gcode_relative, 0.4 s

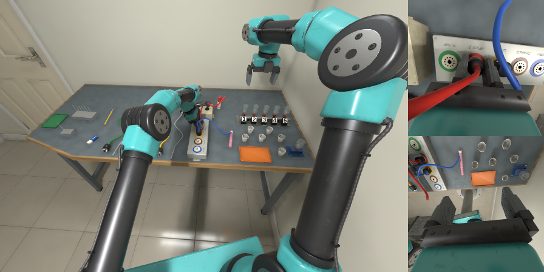R 638 -391 1158, 0 0 -100, -17 -98 0, 94. L 734 -139 872, -15 -44 -89, -94 33 0, 31. Camera 48 -17 1502, 67 -14 -72, -21 -98 0

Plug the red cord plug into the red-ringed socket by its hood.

T2 G91 G1 X0.0 Y-0.2 Z-12.5 A-1.0 B0.2 C0.0 S1.7
